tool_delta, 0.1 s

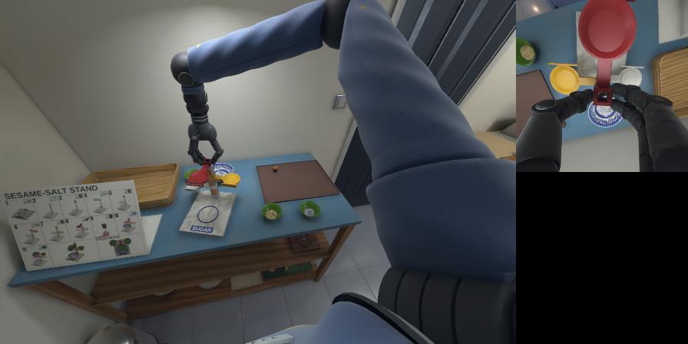R -220 447 609, -3 100 -2, -99 -2 14, 26, tips 0 -23 176, 15 25 177, -15 25 177. Base. Head -22 40. Camera 703, 0 64 76, 100 0 0

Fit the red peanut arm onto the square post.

R499500510500499500485t500525488i500479492m500479492
